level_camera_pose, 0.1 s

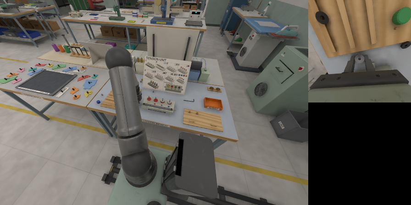R -146 723 587, 0 100 0, 37 0 93, 29. Base. Camera 736, 0 77 64, 100 0 0
R463681397500600500537500593029 B500500500

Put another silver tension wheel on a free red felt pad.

R464676397500600500538500592023
